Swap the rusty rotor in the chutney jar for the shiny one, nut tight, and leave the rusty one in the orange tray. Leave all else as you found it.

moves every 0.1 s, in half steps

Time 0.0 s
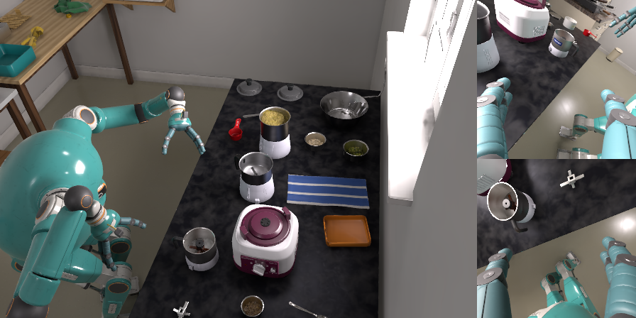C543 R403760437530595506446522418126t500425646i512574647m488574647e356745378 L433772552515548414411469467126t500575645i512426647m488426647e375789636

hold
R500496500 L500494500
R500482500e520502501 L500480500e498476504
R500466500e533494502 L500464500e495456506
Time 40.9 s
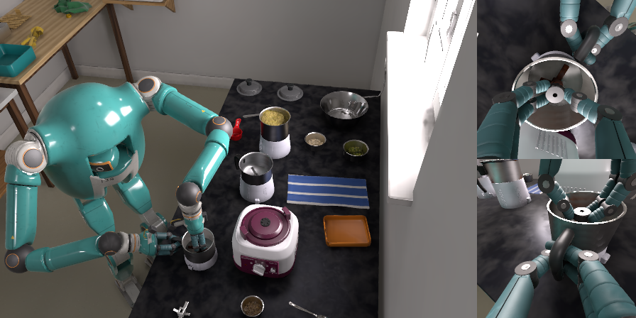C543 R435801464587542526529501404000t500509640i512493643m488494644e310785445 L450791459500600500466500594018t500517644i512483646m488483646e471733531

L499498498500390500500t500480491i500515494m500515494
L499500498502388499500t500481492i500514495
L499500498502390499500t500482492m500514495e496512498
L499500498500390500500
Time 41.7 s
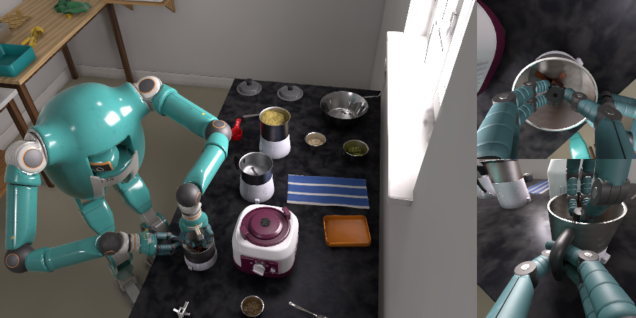C543 R435800464587542526529501404000t500509640i512493643m488494644e310785445 L450791458500600500409500459018t500518645i512483646m488483646e470736530

L502500499499388498500
L502500499499390498500
L502500499500390500500
L502500499500388500500
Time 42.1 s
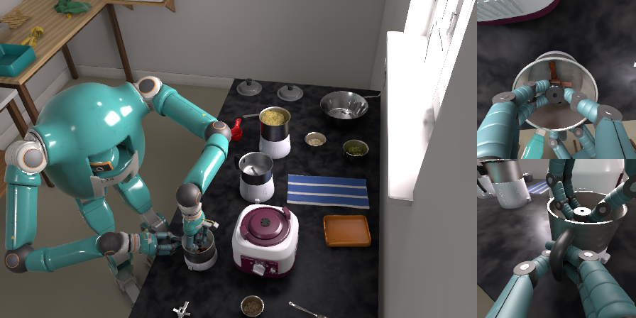C543 R435801464587542526529501404000t500509640i512493643m488494644e310785445 L451791458500600500469500405018t500518645i512483646m488482646e470738530

L500500500502388499500
L501500502502390499500e497516499
L501500502500390500500
L501500502500388500500
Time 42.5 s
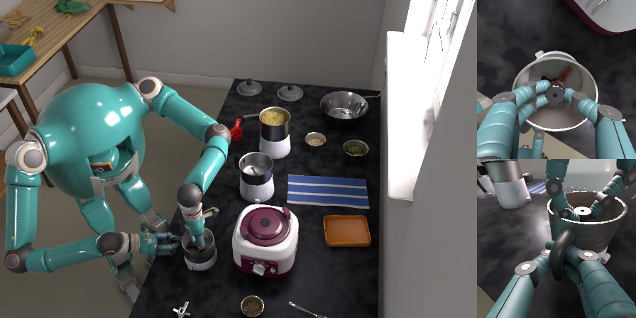C543 R435801464587542526529501404000t500509640i512493643m488494644e310785445 L451791458500600500549500413018t500518645i512483646m488483646e470741530

L501500502500388500500
Rt500504498m500494497 L500500500500388500500
Rt500503498 L500500500502390499500
Rt500504497m500493496 L500500500502390499500
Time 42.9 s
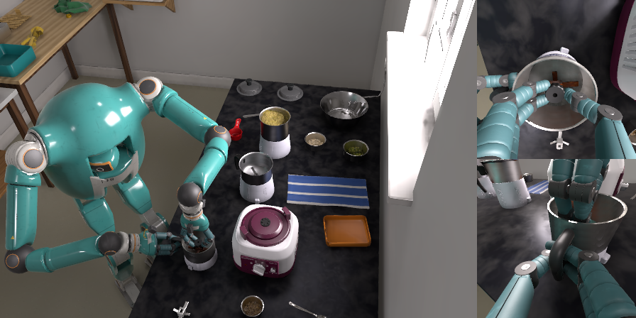C543 R435800464587542526529501404000t500509640i512493643m488495644e310785445 L451791459500600500597500477018t500518645i512483646m488483646e469743531

Rt500505497 L498500501500388500500
L499500503500390500500
L499500503502390499500e493520500
L498502501502396499500
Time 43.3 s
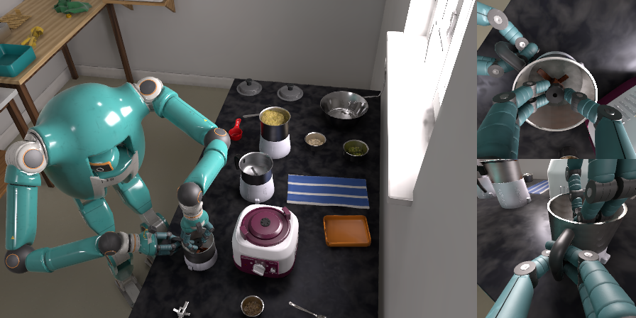C543 R435800464587542526529501404000t500509640i512493643m488494644e310785445 L451791459500600500583500556018t500518645i512483646m488483646e468746531

L498502501500434500500
hold
L500500500500496500500
hold
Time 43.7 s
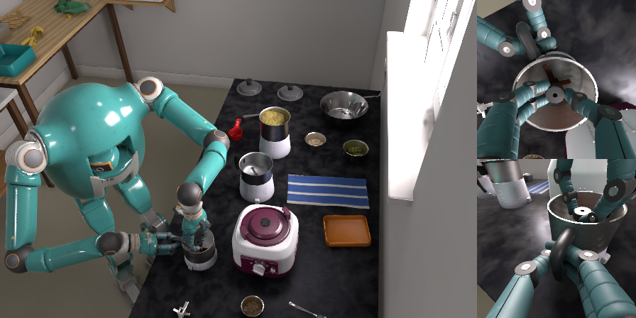C543 R435801464587542526529501404000t500509640i512493643m488494644e310785445 L451791459500600500563500578018t500518645i512483646m488483646e468748531

hold
R492500498t500502499 L500502500500502500500t500487495i500510497m500510497
R483500497t500497501i500503500m500501499 Lt500495499i500503499m500504499
R483500497t500481504i500517503m500516502 L500500500500502500500t500501500i500499500m500499500
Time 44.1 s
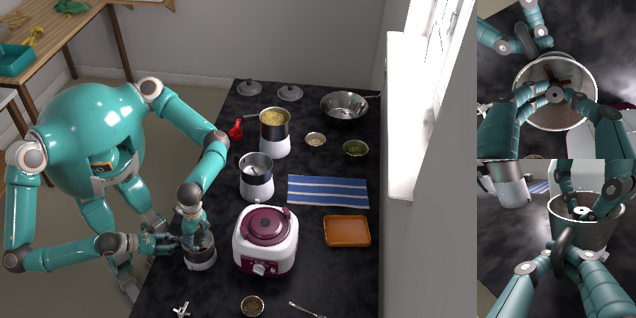C543 R434800464587542526529500404000t500508640i512494643m488496644e309785445 L451791459499600500563501577019t500518645i512481646m488482646e468748531

R485502496t500473505i500527503m500523502 L502502499502504499500t500502500i500499500m500498500
R489502498t500470507m500526503 L504500499502508499500t500504500i500498500m500497500
Rt500475508i500525506m500529505 L506500501499516498500t500505500i500498500m500497500
R494500499t500473509m500533506 L507498503499552498500t500505500i500498499m500496500
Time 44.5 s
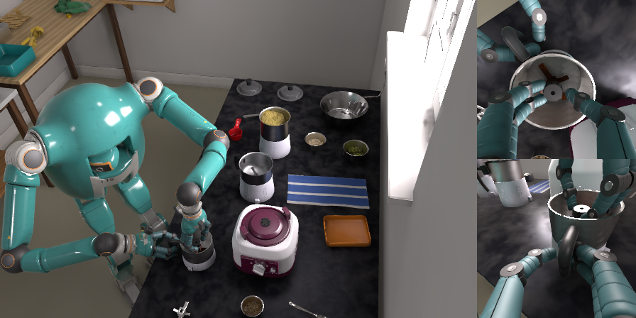C543 R432801463587542526529501404013t500486644i512514645m488519646e307784445 L451791459500600500572500569028t500523645i512476647m488478647e468747531

Rt500486503m500512502 L506498501500588500500i500498499
Ri500507501m500499500 L502496499501604502500t500502500m500498500
Ri500506501m500494500 L502498499500610500500i500499500
L501498497498608501500
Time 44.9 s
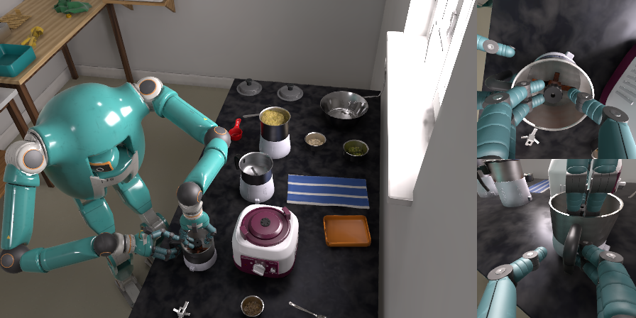C543 R432800463587542526529501404027t500478645i512521646m488523647e306784445 L451790459500600500600500498033t500525645i512475646m488476647e469744531

Ri500505501 L499500498498610501500
L499502498500608500500
L499500498500610500500
L500500500501610502500
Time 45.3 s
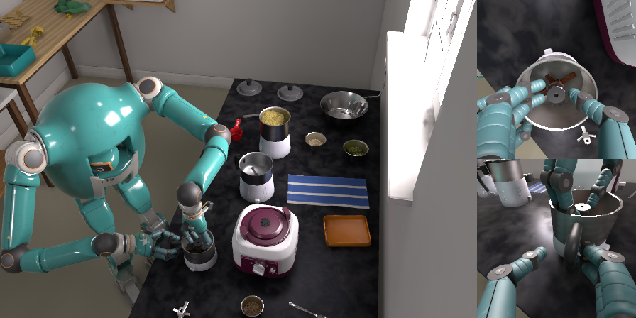C543 R432800463587542526529501404028t500477645i512523647m488522647e306784445 L451790458500600500568500426032t500525645i512476646m488476647e470741531

L500500500500610500500i500499501
Ri500501501 L498500501498610501500
L498500501498608501500
L498500501500608500500m500499500
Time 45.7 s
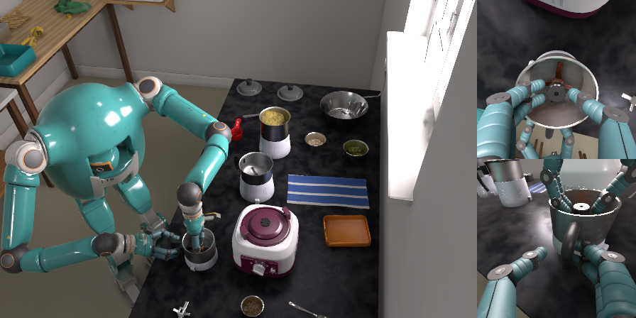C543 R432800463587542526529501404028t500477645i512524647m488522647e306784445 L451790458500600500492500400032t500525645i512476647m488476646e470739531

Ri500499500 L498500501500608500500
L500500500498608501500
Ri500498499 L500500500498610501500
L498500501500610500500
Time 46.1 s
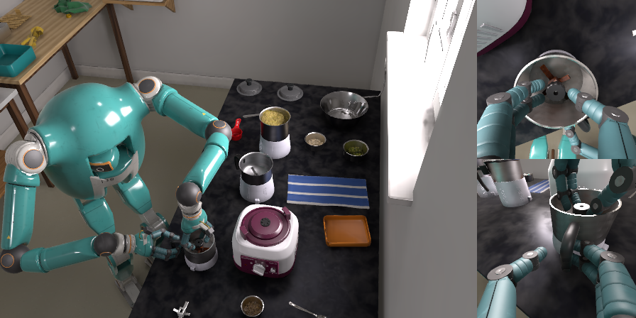C543 R432800463587542526529501404027t500477645i512522647m488522647e306784445 L451790459500600500422500438033t500525645i512475647m488476646e471737531

L498500501500608500500
L501500502500608500500
L501500502500610500500
L501500502499610503500
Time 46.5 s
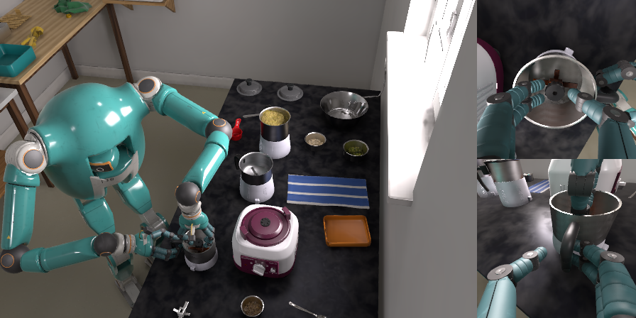C543 R432800463587542526529501404027t500477645i512522647m488522647e306784445 L450790459500600500401500514033t500525645i512475647m488475646e471735531

L501500502499610503500
L501500502500608500500
L500500500500608500500
L500500500500608500500
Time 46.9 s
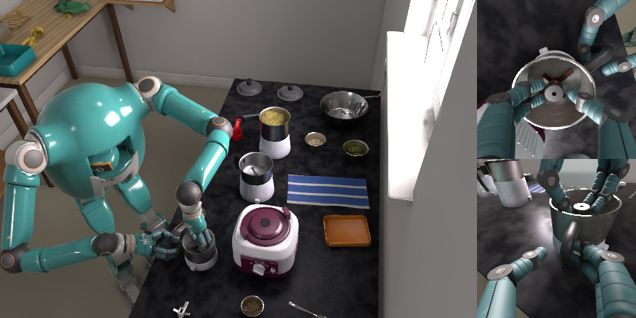C543 R432800463587542526529501404027t500477645i512522647m488522647e306784445 L451790459500600500442500581033t500525645i512475647m488475646e471734531

L500500500500602500500
L501500502500566500500
hold
L500500500
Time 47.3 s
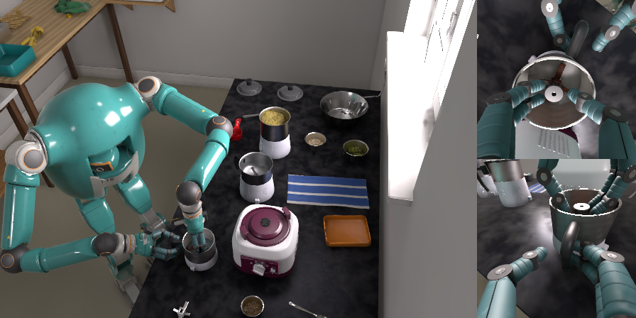C543 R432800463587542526529501404027t500477645i512522647m488522647e306784445 L451790459500600500477500597033t500525645i512475647m488475646e472733531

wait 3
L500502500t500496500i500506499m500505500
L502502499
L502502499500498500500i500505500m500505500
L500500500500496500500t500496500i500504500m500505500
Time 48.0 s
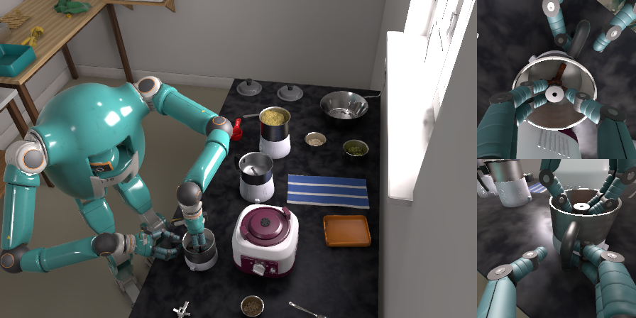C543 R432800463587542526529501404027t500477645i512522647m488522647e306784445 L451790459500600500477500597025t500522645i512480646m488480646e471733531

L500500500500494500500i500499500
L500500500500490500500i500503499m500502499
L500502500500474500500t500487495i500512496m500511496
L500502500500454500500t500477489i500520492m500519492
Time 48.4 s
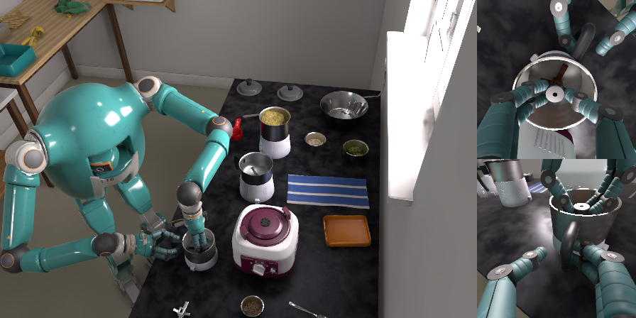C543 R432800463587542526529501404027t500477645i512522647m488522647e306784445 L451790459500600500466500594020t500519645i512482646m488482646e471733531

L500500500500428500500t500475487i500521491m500521491
L500500500500406500500i500521492m500520492
L499500498500396500500t500477488i500520492
L499500498500394500500t500477489
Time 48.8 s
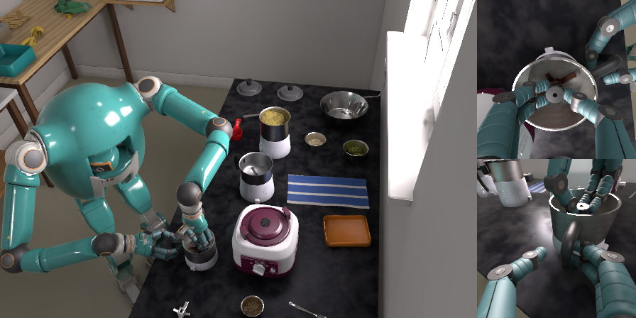C543 R432800463587542526529501404027t500477645i512522647m488522647e306784445 L451791459500600500417500555017t500517644i512483646m488483646e471734531

L499500498500394500500
L499500498502396499500e496512501
L499500498502396499500
L500500500500394500500
